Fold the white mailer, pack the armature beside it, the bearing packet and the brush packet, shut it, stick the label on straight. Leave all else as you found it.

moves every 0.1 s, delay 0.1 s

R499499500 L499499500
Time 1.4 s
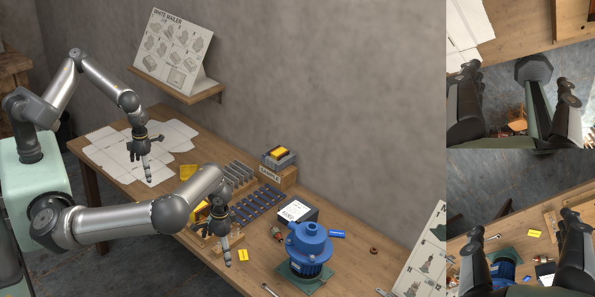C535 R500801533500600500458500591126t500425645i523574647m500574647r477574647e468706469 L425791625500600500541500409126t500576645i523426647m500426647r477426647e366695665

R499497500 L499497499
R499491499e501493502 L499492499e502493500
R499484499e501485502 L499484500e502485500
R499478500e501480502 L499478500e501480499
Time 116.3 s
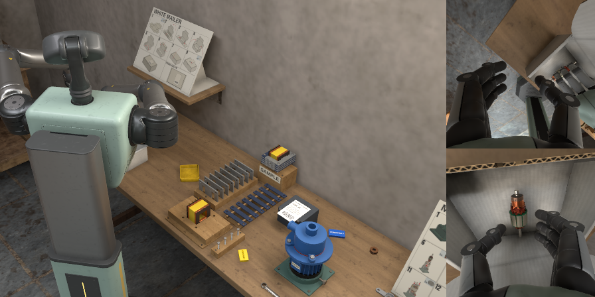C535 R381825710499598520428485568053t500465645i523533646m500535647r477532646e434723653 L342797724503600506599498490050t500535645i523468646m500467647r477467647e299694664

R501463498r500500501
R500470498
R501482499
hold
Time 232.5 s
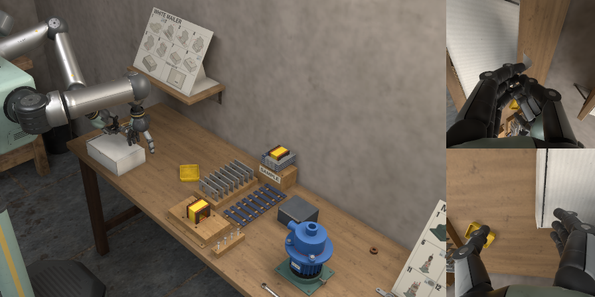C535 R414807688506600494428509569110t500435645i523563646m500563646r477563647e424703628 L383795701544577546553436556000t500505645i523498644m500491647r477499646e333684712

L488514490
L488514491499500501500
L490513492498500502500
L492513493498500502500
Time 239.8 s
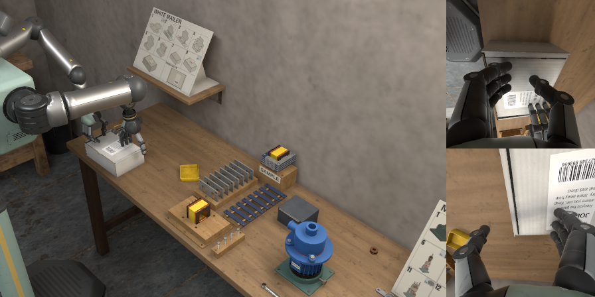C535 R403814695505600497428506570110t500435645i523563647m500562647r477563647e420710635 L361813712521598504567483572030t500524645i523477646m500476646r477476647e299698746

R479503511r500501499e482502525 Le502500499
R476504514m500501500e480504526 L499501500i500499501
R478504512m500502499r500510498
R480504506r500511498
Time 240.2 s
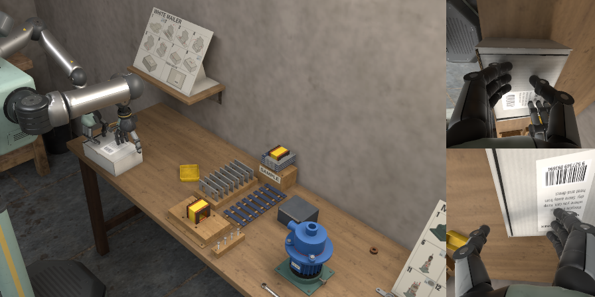C535 R396814699506600496429507570109t500435645i523563647m500561647r477555647e416709641 L361815712520598504567483572030t500524645i523478646m500476646r477476647e299698746

R479504497r500512498e489497513
R479504487r500511498e494492508 Li500498502
R479504481m500501500r500512498
R480504479r500513498
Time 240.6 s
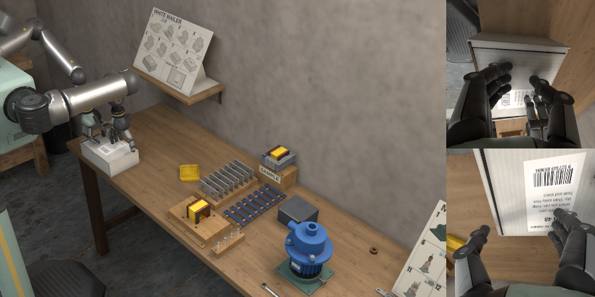C535 R390814700507600496429508570110t500435645i523563647m500563646r477558647e413707644 L360815713520598504567483572030t500524645i523478646m500476646r477476647e299698746

R488504480r500513498
R499504480r500513498
R509504480
R514503479i500499500m500497501 L501502500i500499502
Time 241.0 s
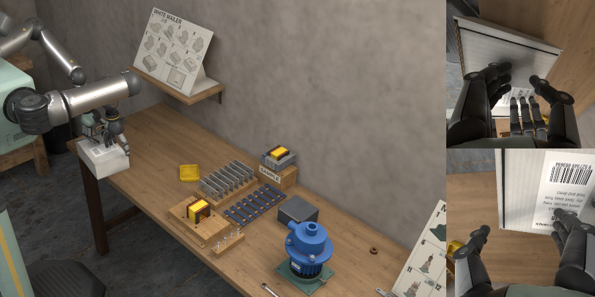C535 R386814692506600496429507570112t500435645i523564646m500565646r477567646e416707641 L360815712520598504567483572030t500524645i523477646m500476646r477476647e299698746

R516503480r500499500
R517503482i500497501m500493502r500493501
R513502486i500496501m500492502r500491501
R507502492m500491502r500492501
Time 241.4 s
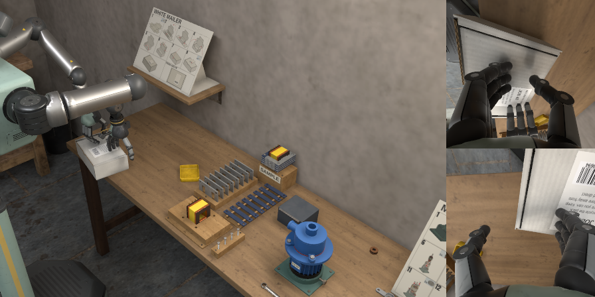C535 R392815685505600496428507569116t500435645i523565646m500568645r477570645e421707633 L360814712520598504567483572030t500524645i523477647m500476646r477476647e299698746

Rm500490502r500494501
Ri500500501m500489503r500495501 Li500498502
Rm500488503r500496501
R501503499m500488503 Li500497501
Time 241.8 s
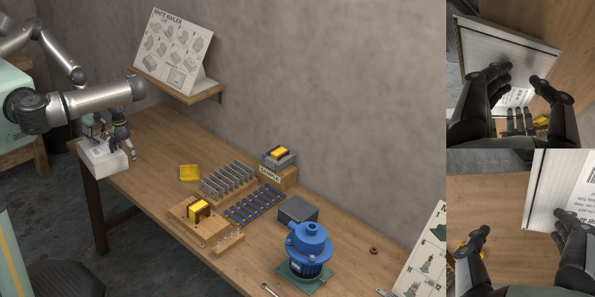C535 R394814684505600495428507569114t500435645i523562647m500567645r477563646e422707632 L360814712520598504567483572030t500524645i523478647m500476646r477476647e299698746

R501504501m500488503r500497502 L501504501
R503504505498499498500i500501499 L503505504500499499500
R508504509498498498500m500489502 L505504507500497499500
R515505514498497498500r500500501e492499513 L509504510500496499500
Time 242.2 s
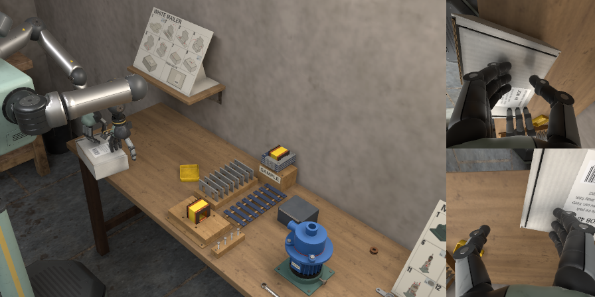C535 R394814685505600496426507567107t500435645i523562647m500559648r477561647e422707633 L361814713519598505566483573030t500524645i523475646m500476646r477476647e300698746

R519505519498495498500m500498501e491499515 L513505513500495498500
R521505521498495498500m500499501r500502499e489500516 L514505515500494498500i500503502e499513502
R521505522498494498500m500500501 L514505516501493498500i500505502e499515502
R518504520499495498500i500498501m500504499 L513506514501494498500i500506501e500512501
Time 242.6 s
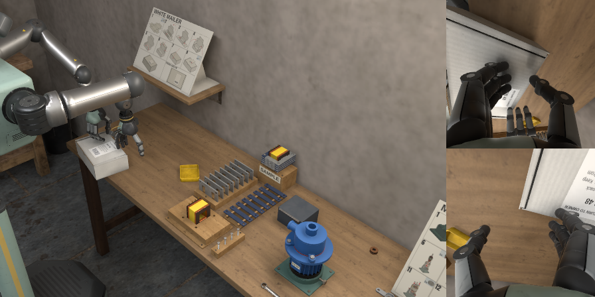C535 R401815693505600496421507561105t500435645i523566645m500557648r477561648e419706636 L365814718518598506559484579030t500524645i523472647m500476646r477476647e300700746

R515503516499496498500i500496502m500505499 L511506511501496498500i500507501
R511502512499497498500m500505499 L508506509501497498500i500507501
R507499508500498498500 L506506506501498497500i500508501
R503499503 L503506504501499497500
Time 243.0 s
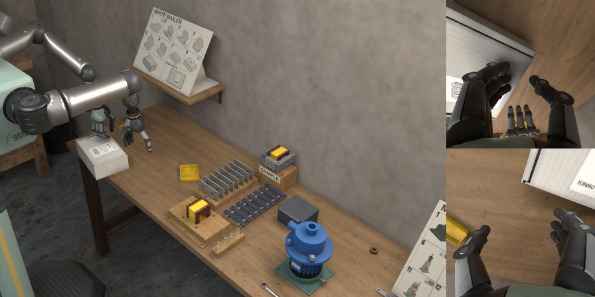C535 R407816700506600495417508556108t500436645i523563647m500561647r477562647e416706641 L369814722517598507555484582030t500524645i523474647m500476646r477476647e301702745

L502506503i500507501
hold
R500500500
hold
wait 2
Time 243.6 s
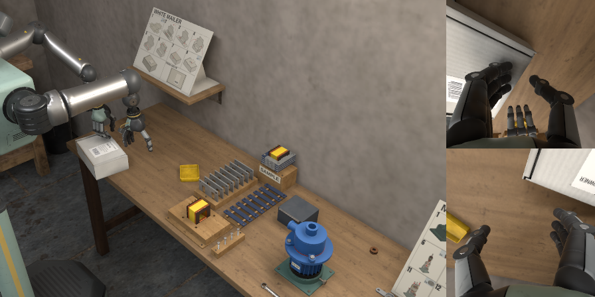C535 R408815701507600495417509555110t500435645i523562647m500563647r477563647e415706642 L370814722518598507554484583030t500524645i523478647m500476646r477476647e301702745

R501501500
hold
Li500503500
hold
hold
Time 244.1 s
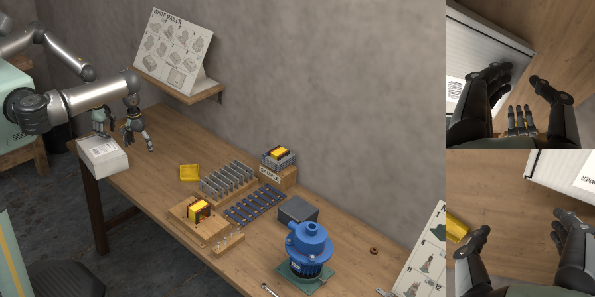C535 R408816701507600495417509555110t500435645i523562647m500563647r477563647e415706642 L370814722518598508554484583030t500524645i523479646m500476646r477476647e301702745

R500491500 L500495502t500502500i500499501m500499500r500499500
R500481499 L499485499t500505500i500494502m500496500r500495500
R500474496501499500500i500501500 L491479488501502498500t500509500i500489501m500492500r500492500
R499472490502497500500 L482480475503505498500t500511500i500487500m500490500r500489500
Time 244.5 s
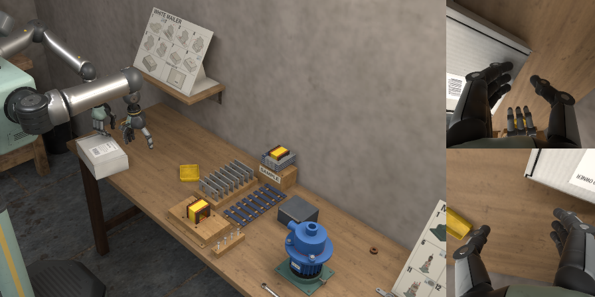C535 R408811701507600495417509555110t500435645i523562647m500563647r477563647e416704641 L370811723519598508554483583035t500527645i523477647m500474646r477474647e300701746

R502473477503495501500 L478484463507510498500t500512500i500486500m500488501r500489500
R505475466505492502500 L479490455509513498500i500490499m500491500r500491500e517490490
R508478458507491502500 L481493453509514498500t500506500e526491484
R509479454508490502500 L481495452510515498500e534493478
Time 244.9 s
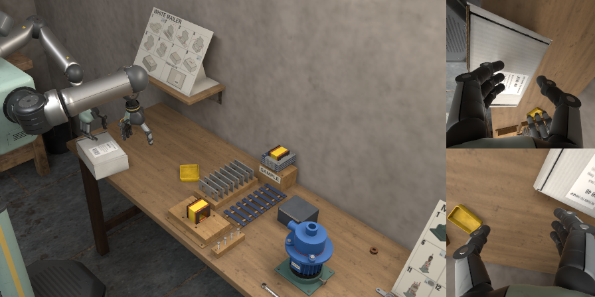C535 R410799690506600503412504547110t500435645i523563647m500563647r477563647e424696628 L361805706525596514565473571058t500538645i523463647m500463647r477463647e302695744

R508480453508489502500e518487434 L481497455510514497500e539498473
R507479455508489502500 L480501460509512496500e541504469
R505481461507491501500 L480513471509508494500e542516465
R504485468505492501500 L482525482508503491500
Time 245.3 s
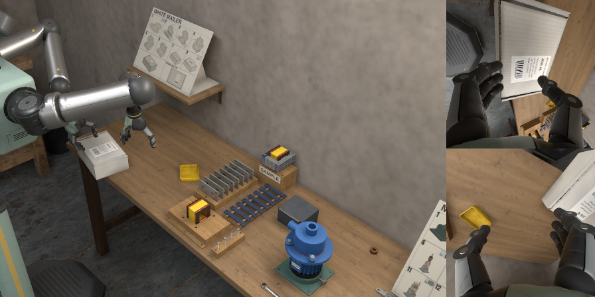C535 R414790671502599516406497533110t500435645i523563647m500563647r477563647e432690598 L353805688533592522575460552061t500540645i523461646m500461646r477461647e318694733

R502492483 L489528492507501490500
L495527498506501491500
R498500502500500500500 L502522503504500493500
L506515506503500496500
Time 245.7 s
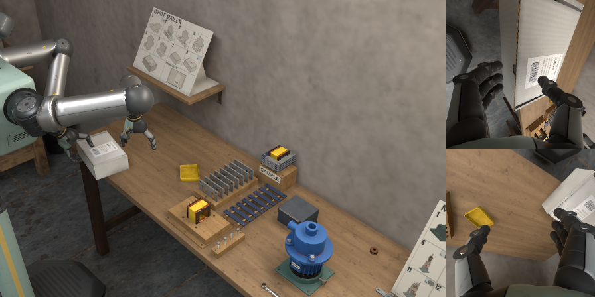C535 R415787664501598519404495527110t500435645i523563647m500563647r477563647e433690584 L350815684545585529571447547061t500540645i523461646m500461646r477461647e333708718

L510508508502499498500
L513503509501498499500
R499499499 L514500509500497500500e493492510
L514499510500495500500e496492506
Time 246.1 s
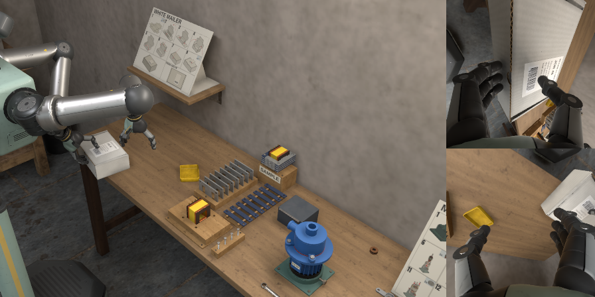C535 R415788664501598520404495527110t500435645i523563647m500563647r477563647e433690584 L355820688547582533567442546061t500540645i523461646m500461646r477461647e333712718

L515499510500494500500
L515500510500494500500
L515499511500494499500
L514499510500495499500
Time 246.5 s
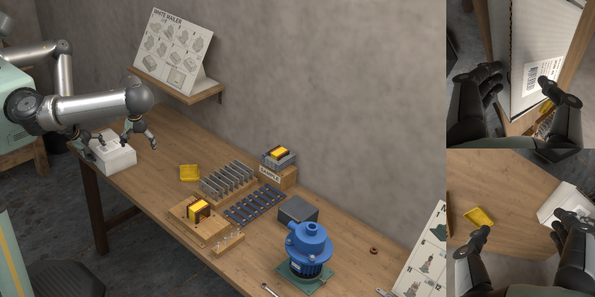C535 R415788664501598520404495527110t500435645i523563647m500563647r477563647e433690584 L362820693544582537563443552062t500540645i523461646m500461646r477460647e332709720

L513499509500495500500r500501499
L512499508500495500500
L506499505r500501500
hold
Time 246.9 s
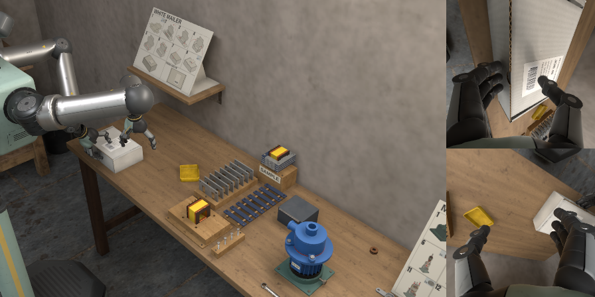C535 R415788664501598520404495527110t500435645i523563647m500563647r477563647e433690584 L368820697541582540559443557062t500540645i523461646m500461646r477461646e331709721

L499499500
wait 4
R498498500 L498499500
hold
hold
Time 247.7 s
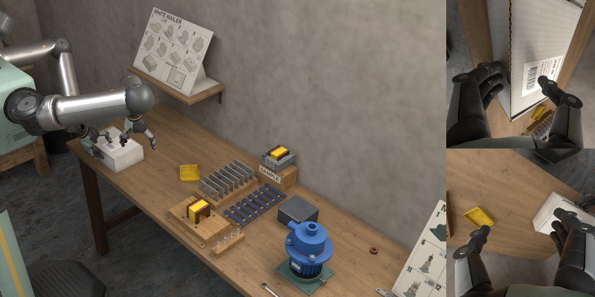C535 R415787664501598520404495527110t500435645i523563647m500563647r477563647e433690584 L368820697541582540559443557062t500540645i523461646m500461646r477461647e331709721

hold
L494492495499499501500
L491484492497499503500
L496477496493499506500
L503473502490499510500
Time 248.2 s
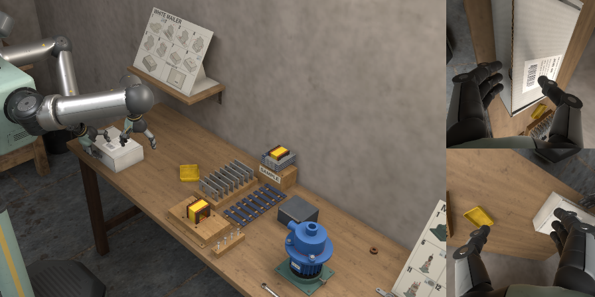C535 R415787664501598520404495527110t500435645i523563647m500563647r477563647e433690584 L366816695539583539560445558062t500540645i523461646m500461646r477461647e331706722

L516479510488499513500e476475523
L526491515487500513500
L529501516488500511500
L525508514491500508500
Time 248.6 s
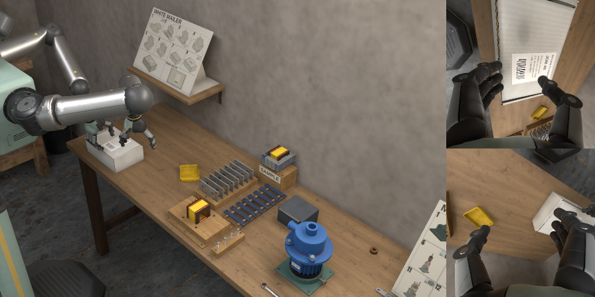C535 R415787664501598520404495527110t500435645i523563647m500563647r477563647e433690584 L372809699523594524567466566062t500540645i523461646m500461646r477461647e322697730

R499499499 L515512509495500504500
L507512506
L506507508
L509502512
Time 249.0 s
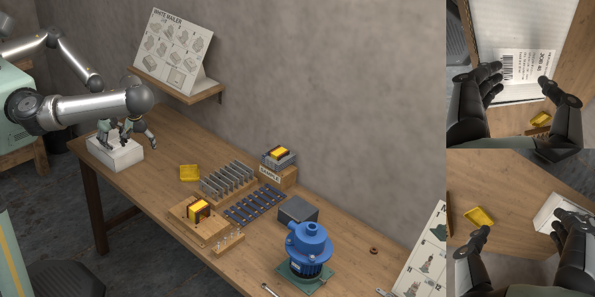C535 R416787664501598520404495527110t500435645i523563647m500563647r477563647e433690583 L380813703516598516569478569062t500540645i523461646m500461646r477461647e322701731

L513500515
L515500516
L516500517
L516500517
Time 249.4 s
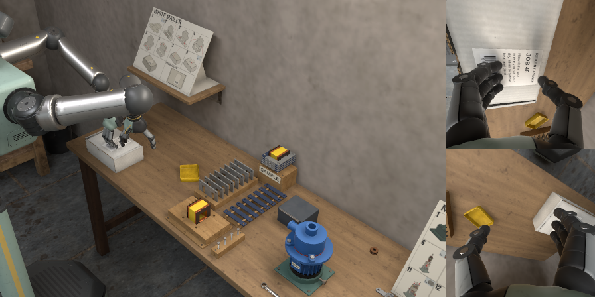C535 R415787664501598520404495527110t500435645i523563647m500563647r477563647e433690583 L386814709516598515569478569062t500540645i523461646m500461646r477461647e322702731

L515500516e506500494
L515501516
L515501516
L512500514
